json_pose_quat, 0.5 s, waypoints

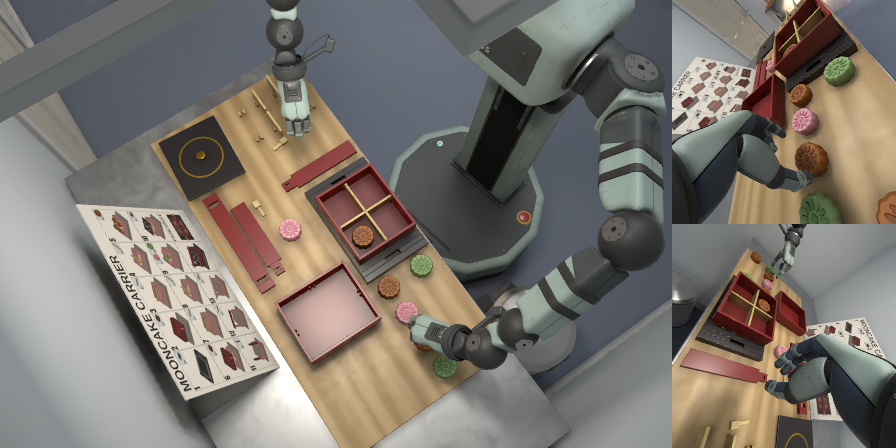R 443 -220 175, 0 0 -100, 61 79 0, 18, tips 13 24 104, 18 55 105, 4 55 105, -10 56 102. L 556 258 73, 1 1 -100, -32 95 0, 38, tips 12 -4 104, 12 -73 105, 5 -37 62, -9 -34 56. Base. Camera 806 310 1351, -21 -26 -94, -72 69 -3
{"right": {"position": [0.443, -0.220, 0.175], "rotation": [0.000, 0.325, 0.946, -0.002], "gripper": 0.018, "thumb": [0.013, 0.024, 0.104], "index": [0.018, 0.055, 0.105], "middle": [0.004, 0.055, 0.105], "ring": [-0.010, 0.056, 0.102]}, "left": {"position": [0.556, 0.258, 0.073], "rotation": [0.005, -0.160, 0.987, 0.002], "gripper": 0.038, "thumb": [0.012, -0.004, 0.104], "index": [0.012, -0.073, 0.105], "middle": [0.005, -0.037, 0.062], "ring": [-0.009, -0.034, 0.056]}, "base": [0.000, 0.000, 0.000]}

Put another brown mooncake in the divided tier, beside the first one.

{"right": {"position": [0.444, -0.221, 0.175], "thumb": [0.013, 0.024, 0.105]}, "left": {"position": [0.557, 0.263, 0.069], "rotation": [0.005, -0.177, 0.984, 0.004], "thumb": [0.012, -0.005, 0.104], "ring": [-0.009, -0.034, 0.055]}, "base": [0.000, 0.000, 0.001]}
